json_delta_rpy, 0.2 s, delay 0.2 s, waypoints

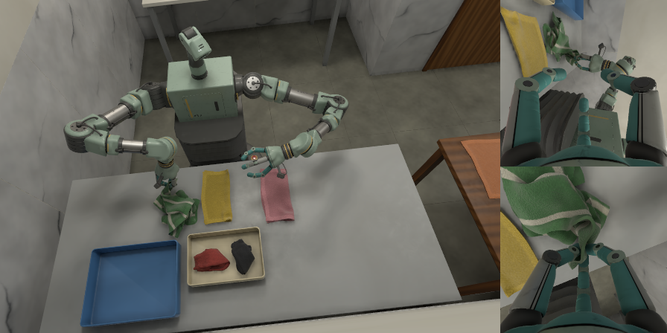R 387 -187 912, 12 -21 -97, -75 -66 5, 4, tips 0 -9 148, 8 6 147, -10 6 149. L 409 158 1036, 14 -96 -24, 49 -14 86, 60, tips 0 38 147, 33 -19 147, -33 -19 147. Base. Camera 953 177 2029, -48 -1 -88, 9 99 -5

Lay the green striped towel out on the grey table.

{"right": {"position": {"x": 11.3, "y": -7.9, "z": 51.4}, "rotation": {"roll": 3.5, "pitch": 2.9, "yaw": 16.3}, "grip": 0.20, "thumb": {"thumb_x": 0.0, "thumb_y": 26.3, "thumb_z": -16.6}, "index": {"index_x": -28.4, "index_y": -18.0, "index_z": -23.3}, "middle": {"middle_x": 31.1, "middle_y": -17.6, "middle_z": -24.7}}, "left": {"position": {"x": 0.2, "y": 0.4, "z": -0.3}, "thumb": {"thumb_x": 0.0, "thumb_y": 0.1, "thumb_z": 0.0}, "index": {"index_x": 0.1, "index_y": -0.1, "index_z": -0.1}, "middle": {"middle_x": -0.3, "middle_y": 0.1, "middle_z": -0.1}}, "base": {"forward": 0.0, "left": 0.7, "turn_left": 0.0}}
